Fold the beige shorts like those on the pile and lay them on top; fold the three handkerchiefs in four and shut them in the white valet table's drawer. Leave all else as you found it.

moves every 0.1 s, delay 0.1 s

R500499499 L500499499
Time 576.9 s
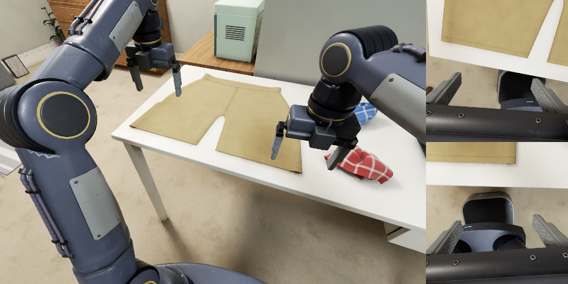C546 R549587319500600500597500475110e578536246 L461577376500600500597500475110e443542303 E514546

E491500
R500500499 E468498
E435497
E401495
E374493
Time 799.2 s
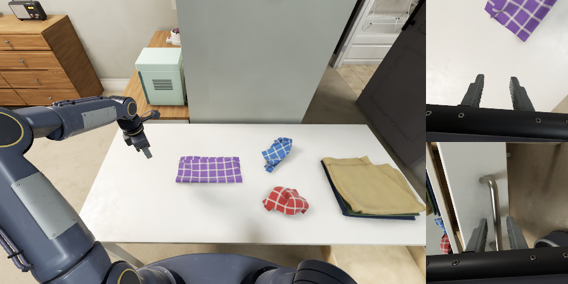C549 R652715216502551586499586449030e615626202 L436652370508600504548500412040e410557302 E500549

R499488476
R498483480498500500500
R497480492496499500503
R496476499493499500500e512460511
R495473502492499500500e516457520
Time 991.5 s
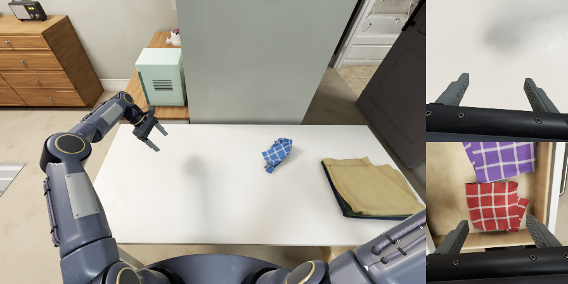C548 R637685256504600500498500400090e605558279 L443665395552585488478500402086e408598325 E500549

R495500499500500502504
R486500499500500504500
R480500499500500506507
R478500499500500506500
R477500499500499506506
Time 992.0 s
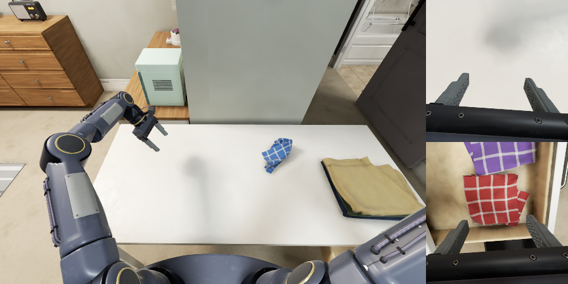C548 R632685256499600500498500400094e604558280 L443665395552585488478500402086e408598325 E500549

R477500500501500506500
R482500500501500505500
R492499499500500503500
R498499499
hold
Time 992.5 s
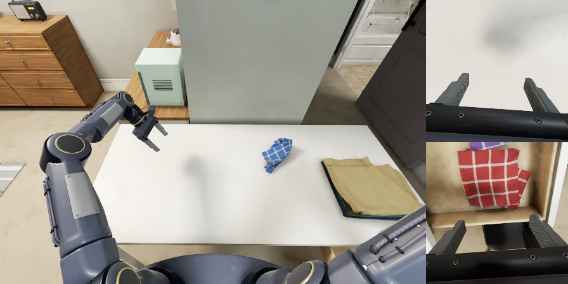C548 R623685256490600501499500400100e603557280 L443665395552585488478500402086e408598325 E500549

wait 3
R499500499
R498500499
hold
hold
R500500499
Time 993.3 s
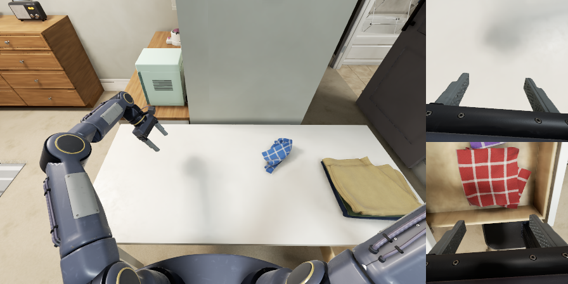C548 R623685256489599500499500400100e603557280 L443665395552585488478500402086e408598325 E500549

R501501498500500500487
R504504493499500499500
R507508487498500498474
R509511484497500497500
R509512484497500497479
R508512485498500497500
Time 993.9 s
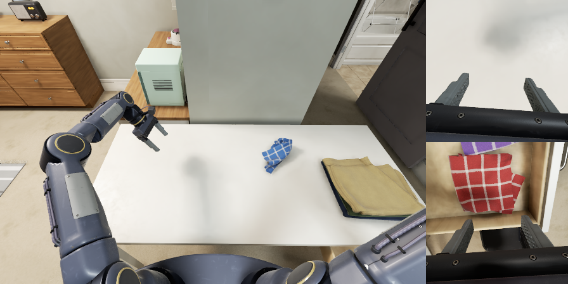C548 R625688252492600497499497400074e607560279 L443665395552585488478500402086e408598325 E500549

R508512486498500497487
R508513486497499497500
R507513487497499497487
R506514487497500497500
R506514488498500497489
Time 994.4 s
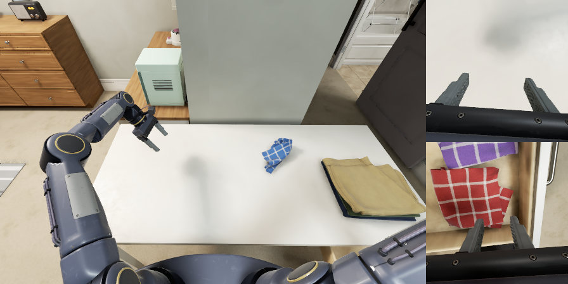C548 R629695244497600492499492400034e613566277 L443665395552585488478500402086e407598325 E500549

R505514488499500498500e511513494
R505514488499500499490e511514494
R504515489e511514491
R504516490500500499494e512514489
R503517490e512515489
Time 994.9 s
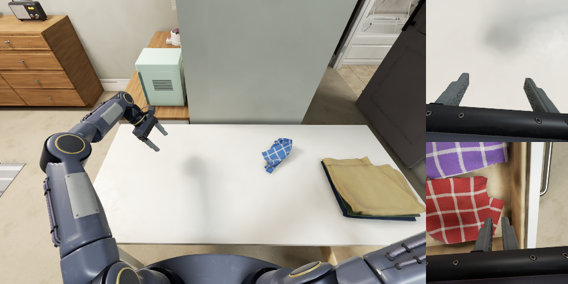C548 R632703239499599490499490401013e619573272 L443665395552585488478500402086e407598325 E500549

R503517492500500500495e510514489
R502518495e509515490
R501518497e509515491
R500518499e509515491
R499517499e507513491
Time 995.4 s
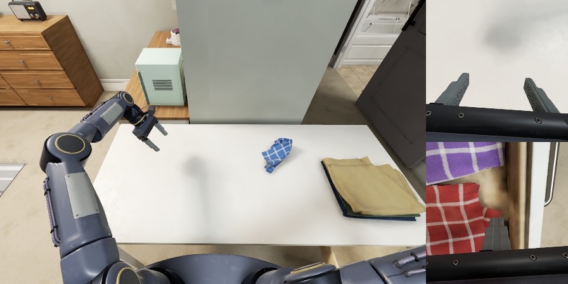C548 R634713235500599490499490401000e625581267 L443665395552585488478500402086e407597325 E500549

R499511499e504509494
Re501503498
hold
hold
hold
R499501500
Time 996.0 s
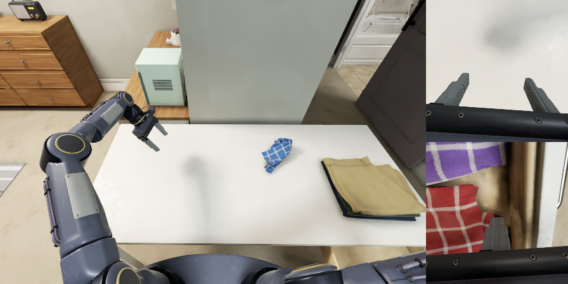C548 R634718235500599489499489401000e627585264 L443665395552585488478500402086e407597325 E500549

R499503501
R499504500
R500504499
R500504499
R500504499
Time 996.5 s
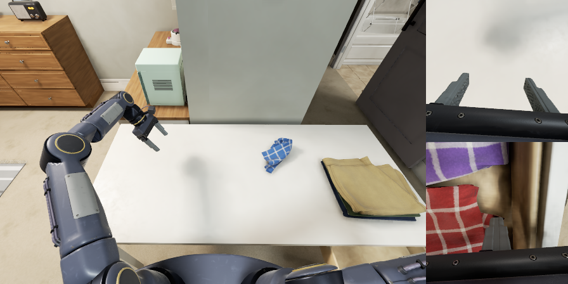C548 R634720236500599490499490401000e628586263 L443665395552585488478500402086e407597325 E500549

R500504499
R499504499
R499504500
R500500499
hold
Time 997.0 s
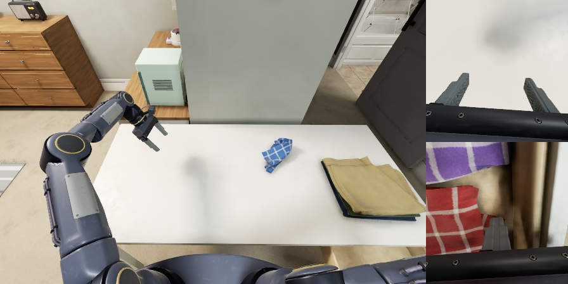C548 R634721235500599490499490401000e628588262 L443665395552585488478500402086e408597325 E500549

R499500499
hold
hold
hold
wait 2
R499500500500501499500
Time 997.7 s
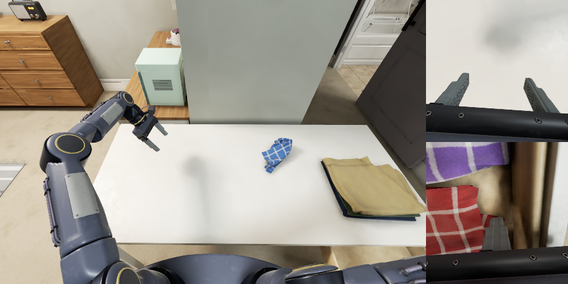C548 R634721235500599490499490401000e628588262 L443665395552585488478500402086e407597325 E500549

hold
R500500500
R502500500
R504500500
R506501500
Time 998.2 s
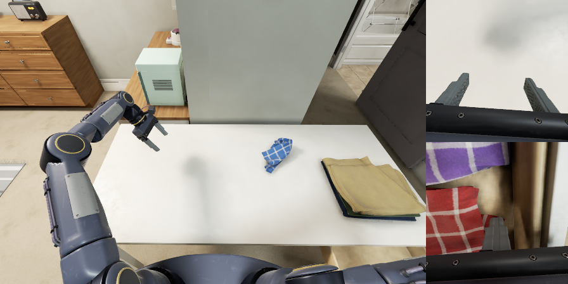C548 R634721236500599489498489401000e628588262 L443665395552585488478500402086e408597325 E500549

R506500501
R506500501
R506500500
R506500500
R507500500
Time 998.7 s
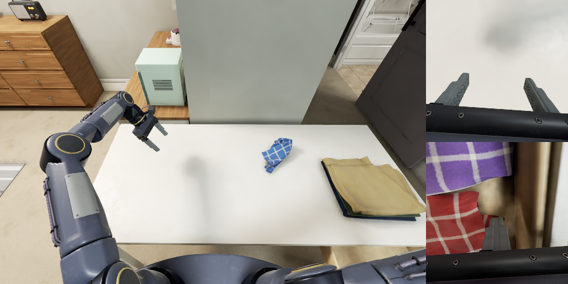C548 R637721236500599490498490401000e628589266 L443665395552585488478500402086e408597325 E500549

R507500501
R506500500
R506500500
R506501501
R506500501
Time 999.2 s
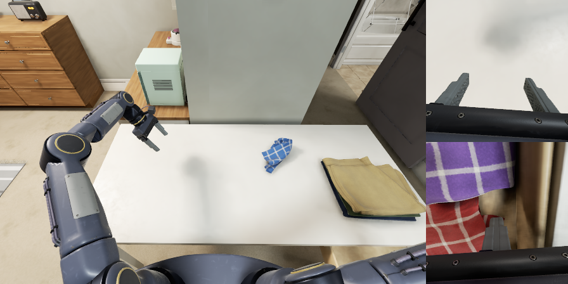C548 R641721237500599490498490401000e628591269 L443665395552585488478500402086e408597325 E500549

R505500501
R506501500
R506500500
R506500500
R506500501
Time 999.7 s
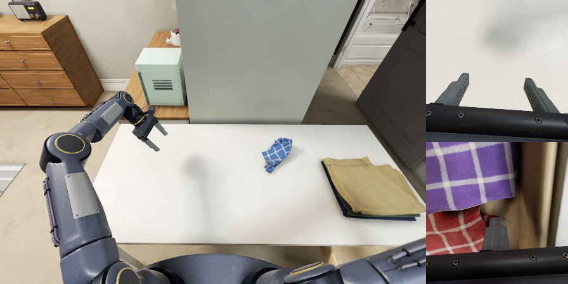C548 R644721237500599489498489401000e628592272 L443665395552585488478500402086e408597325 E500549

R506500501
R506501500
hold
R502500500
hold
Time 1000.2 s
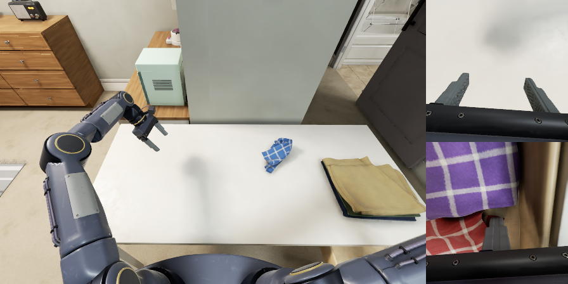C548 R646721238500599490498490401000e628593274 L443665395552585488478500402086e408597325 E500549

hold
hold
R498489497
R497477495500500501510
R496470496501499502500
R493471499502500502527
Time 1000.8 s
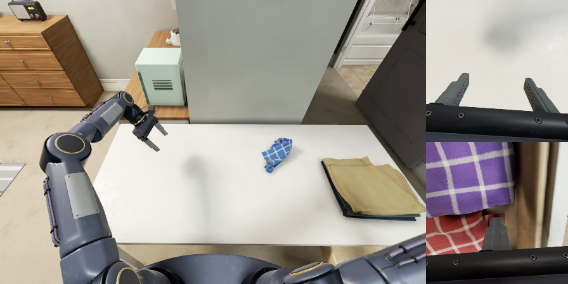C548 R646718237500599489498489401000e626590274 L443665395552585488478500402086e407597325 E500549

R491473503503500503500
R489474506504500504540
R486473510505500504527
R485475511504501504530
R484477513504500504500
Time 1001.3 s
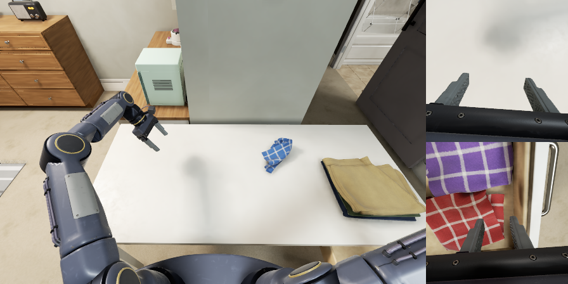C548 R641702240495600495499495400045e621577275 L443665395552585488478500402086e407597325 E500549

R484479513504500504516
R483481513
R483482514501500501512
R483484515
R482485515500500500513
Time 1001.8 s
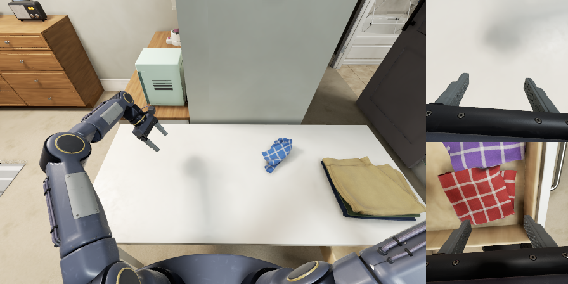C548 R633691247490599500499500400087e613566277 L443665395552585488478500402086e407597325 E500549

R480486517
R480488517e481485510
R488493510e488492508
R496497503e496498503
hold
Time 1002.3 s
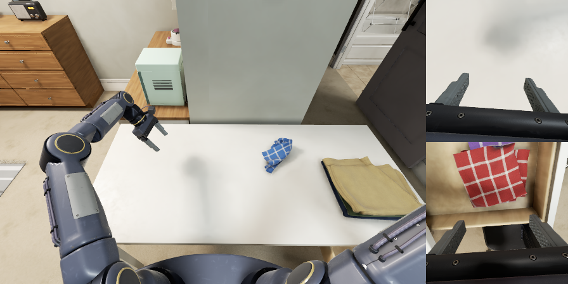C548 R624685256490600500499500400100e604557280 L443665395552585488478500402086e408597325 E500549

hold
R502506495499500499484
R504511490497500498469
R505513487497500497500
R504513488497500497460
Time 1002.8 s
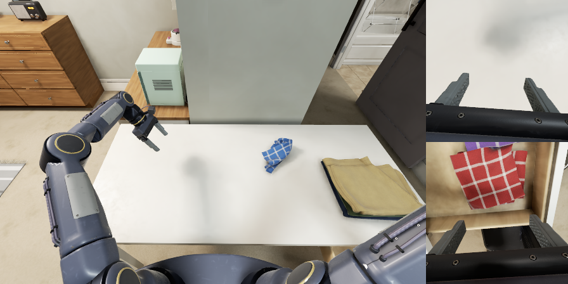C548 R625687254491600499499499400100e606559280 L443665395552585488478500402086e408597325 E500549

R503514489497500497467
R504514489497499497466
R503514489497499497500
R502514490497500497482
R501514490497500497500
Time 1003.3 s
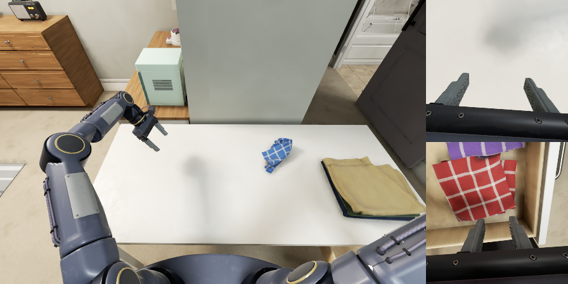C548 R627695248496600493499493400038e612565278 L443665395552585488478500402086e407597325 E500549

R501514491498500498490
R500516491
R500516491500500499493
R500516492
R499515493500500500495
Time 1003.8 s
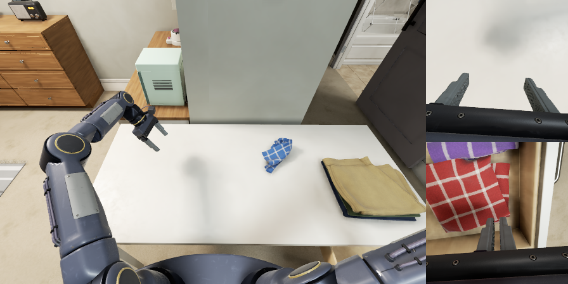C548 R627703243499599490499490401006e618571272 L443665395552585488478500402086e407597325 E500549

R498515495
R497516497
R495516499
R493515499
R492511499
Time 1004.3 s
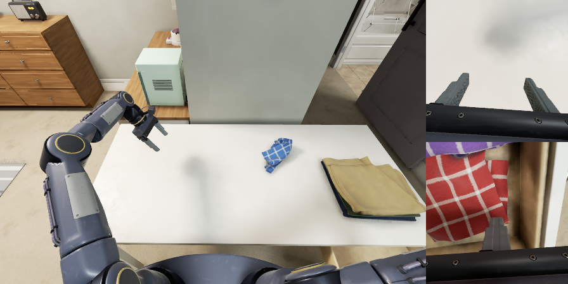C548 R626712242499599489499489401000e624577264 L443665395552585488478500402086e407597325 E500549

R493507499
R493505500
R493504501
R492504501
R493504501e501504478
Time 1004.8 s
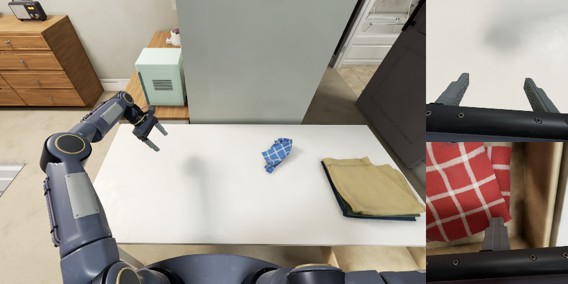C548 R623717242499599489499489401000e626580251 L443665395552585488478500402086e408598325 E500549

R492504500
R492504500
R494504500
R496503500
hold
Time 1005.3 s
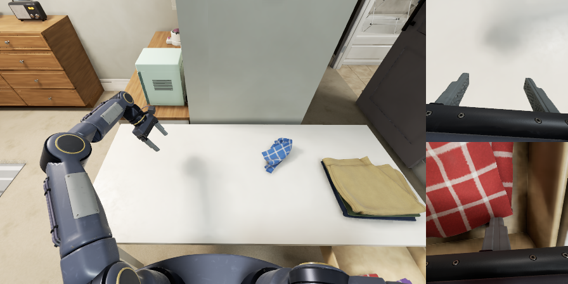C548 R619719242499599489499489401000e626583242 L443665395552585488478500402086e408598325 E500549

hold
hold
R499500500
R497502499501500499500
R497504499
R499504499
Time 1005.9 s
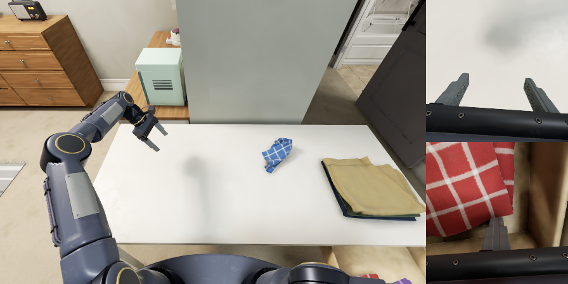C548 R618720243500599490499490401000e626584239 L443665395552585488478500402086e408598325 E500549

R500504500
R499504499
R500500499
R500499499
hold
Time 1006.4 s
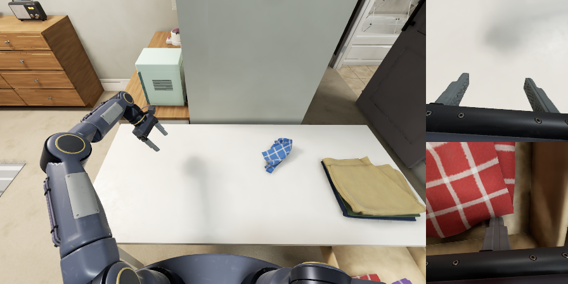C548 R618721243500600490499490400000e627586237 L443665395552585488478500402086e408598325 E500549

hold
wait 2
R500498499
R500488499
R500478499500500500510
R501473500500500501500
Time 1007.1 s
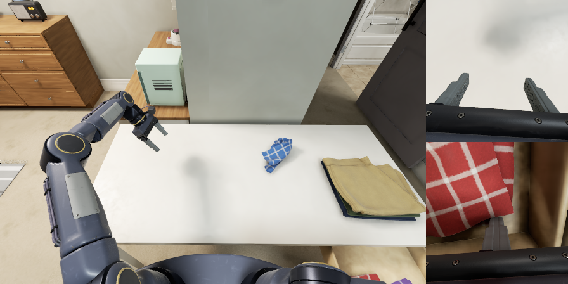C548 R618719242500600490499490401000e626584238 L443665395552585488478500402086e407597326 E500549

R501473501501500502529
R502477503503500503500
R504480504503500503500
R506480506503500503538
R504478506503500503500
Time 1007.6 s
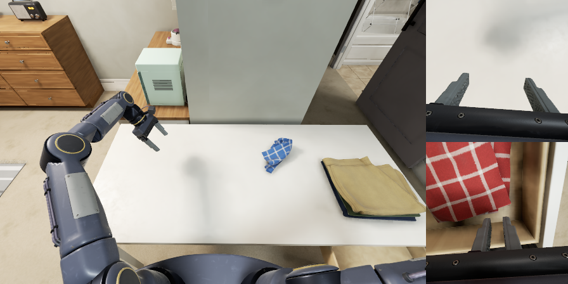C548 R619706244497600493499493400025e620571262 L443665395552585488478500402086e408597325 E500549

R504475508504501504527
R503475510504501504500
R503476511503500503521
R502476512
R502477514500500501519
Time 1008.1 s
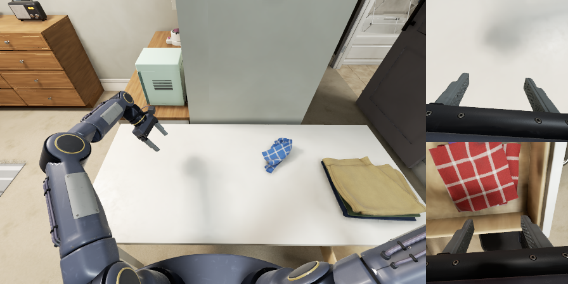C548 R621695248491600499498499400074e612563275 L443665395552585488478500402086e407597325 E500549

R501478517
R502481517
R501488511
hold
hold
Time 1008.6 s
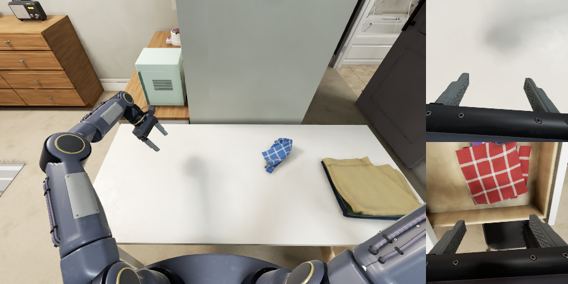C548 R623684257490599500498500400100e602556280 L443665395552585488478500402086e408597325 E500549

hold
R506504493499500499488
R513508487498500498476
R517511485498500497500
R516512486498500497469
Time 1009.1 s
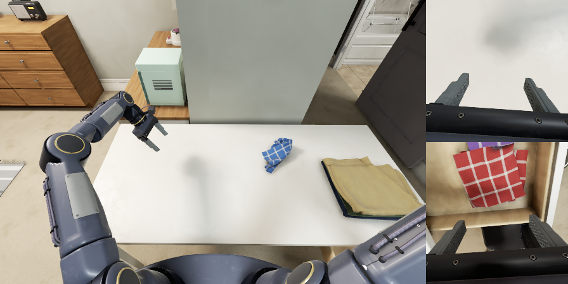C548 R625685255491600498498498400094e604558280 L443665395552585488478500402086e408597325 E500549

R515512486498499497500
R514512486498499498486
R515513486498500497500
R514514487498500497488
R513514488497500497500
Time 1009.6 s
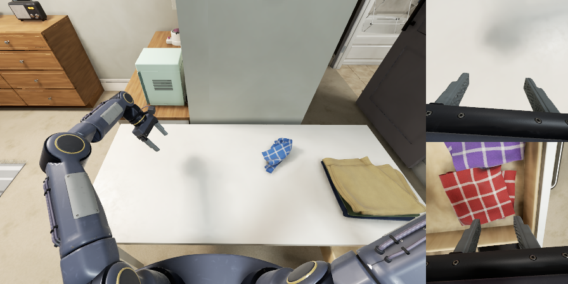C548 R633691248495600495499495400051e612565278 L443665395552585488478500402086e408597325 E500549

R513514488497500497488
R512514488498500498500
R512515488499500498490e512517499
R512515489e512518498
R513516489499500499491e512519496
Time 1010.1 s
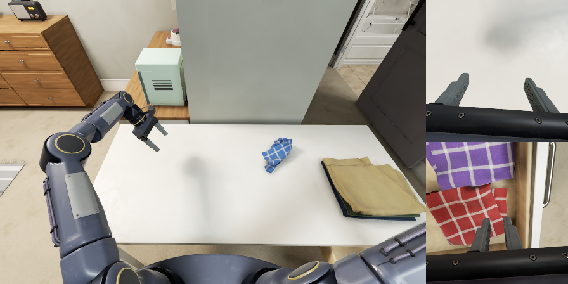C548 R640699242499600490499490400020e618573277 L443665395552585488478500402086e407597325 E500549

R512517489
R510518491500500500494
R507519494
R504520497
R501521498
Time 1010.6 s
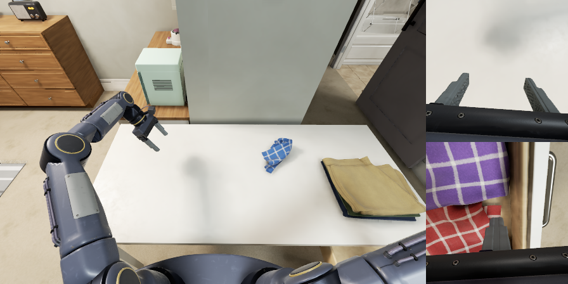C548 R646710237500599490499490401000e624584274 L443665395552585488478500402086e407597325 E500549

R499520499
R499512499
hold
hold
hold
R500500499
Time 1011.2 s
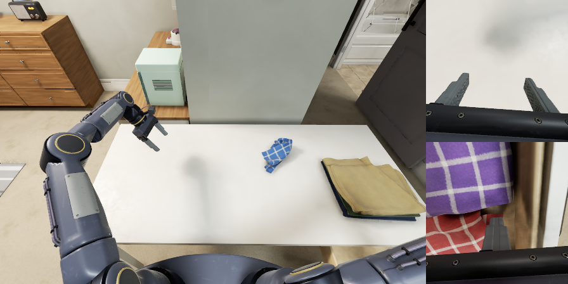C548 R646718237500599490499490401000e627590272 L443665395552585488478500402086e407597325 E500549

R500501499
R499503499
R499504499
R499504499
R500504499
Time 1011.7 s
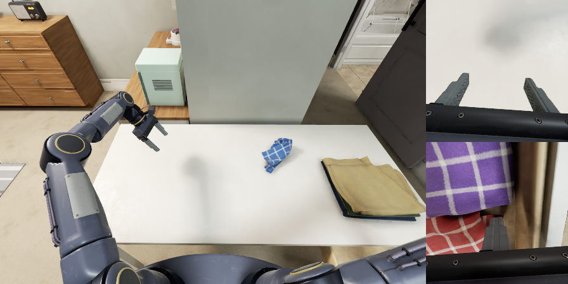C548 R646719237500599490499490401000e627591272 L443665395552585488478500402086e407597325 E500549

R500504499
R500504499
R499504499
R499504499
R499500499
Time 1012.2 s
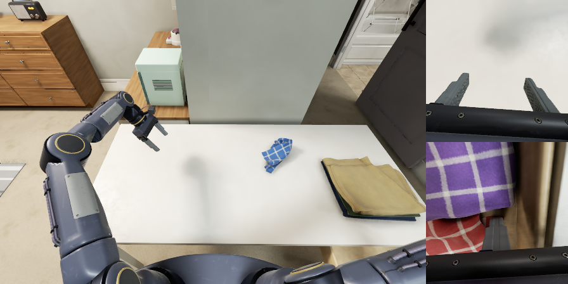C548 R646721237500599490498490401000e628593271 L443665395552585488478500402086e408597325 E500549

hold
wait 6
R499500500
R500500501
R501500503
R501500504
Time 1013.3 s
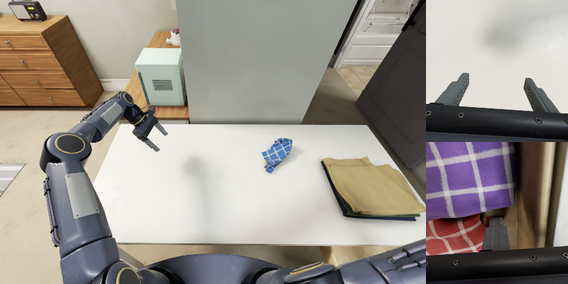C548 R646721237500599490498490401000e628593272 L443665395552585488478500402086e407597325 E500549

R501500504
R501500504
R501500504
R501500504
R501500504
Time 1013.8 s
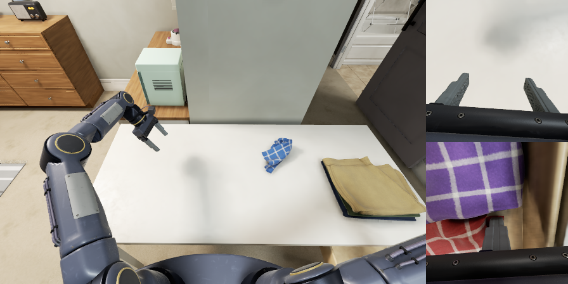C548 R647721240500599490499490401000e628593274 L443665395552585488478500402086e407597325 E500549

R501500503
R501500503
R501500503
hold
hold
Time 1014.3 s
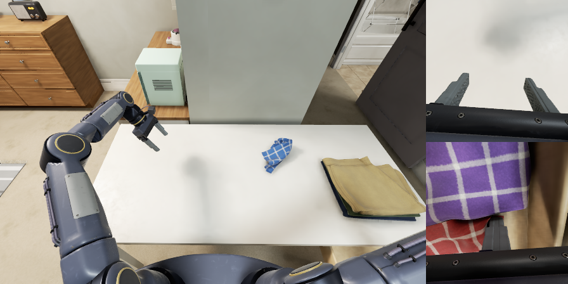C548 R648721241500599490498490401000e627593276 L443665395552585488478500402086e407597325 E500549

hold
R499489497
R499477495500500500510
R498472496500500500508
R497474499501500501521
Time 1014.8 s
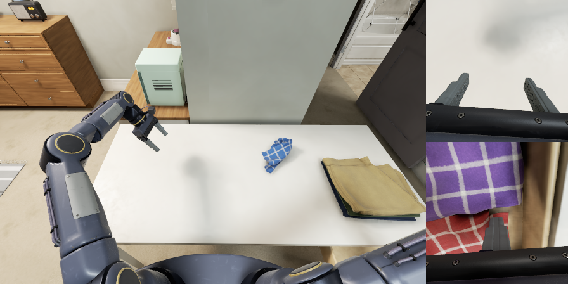C548 R648715240500599490499490401000e626589276 L443665395552585488478500402086e407597325 E500549

R494474501502500503500
R491475504503500504531
R488475507503500503500
R485476509504500503533
R484477510504500504500
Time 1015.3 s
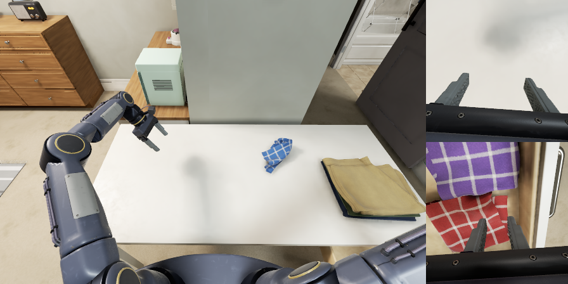C548 R644702243496600494499494400039e621578277 L443665395552585488478500402086e407597325 E500549

R483478511504500504518
R483479511503500503500
R484480511502500503512
R484481512
R484482513501500501512
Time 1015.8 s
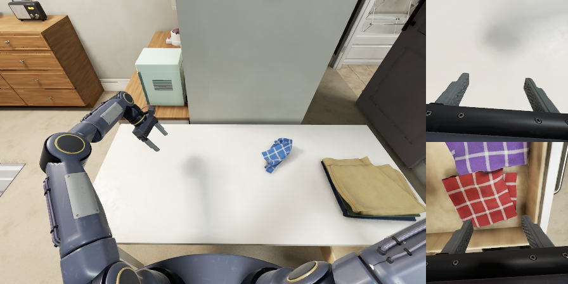C548 R635691249490599499499499400076e613567278 L443665395552585488478500402086e407597325 E500549

R484483514
R484484515500501500512e480483508
R484486516e480485509
R484487516500500500500
R490492510
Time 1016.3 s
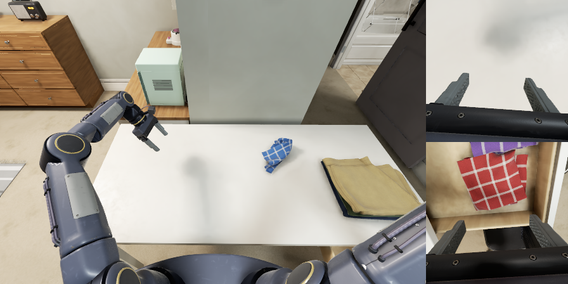C548 R627683258490599500498499400100e603557280 L443665395552585488478500402086e408597325 E500549

R496497503
hold
hold
R494488512501493499493
R489477524501486498486
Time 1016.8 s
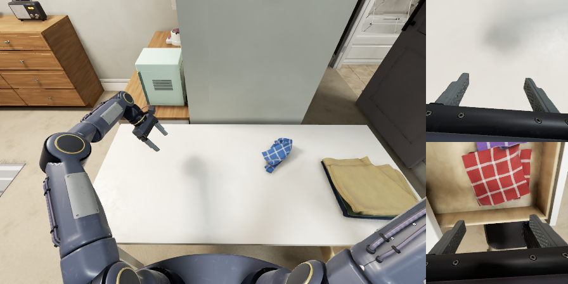C548 R625681259490599500499499400100e600554281 L443665395552585488478500402086e407597325 E500549

R486472531501484497500
R485474530501484497480
R485476531501484497500
R485478532501483497493
R485482533501483497500
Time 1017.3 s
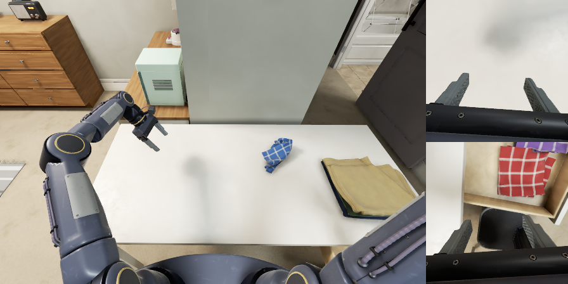C548 R618667276496600499529500404073e583542276 L443665395552585488478500402086e408597325 E500549

R485485534502484497496e480490493
R484490535502484497500
R483494535501485498497
R482496536501485499500
R481497537501485500496
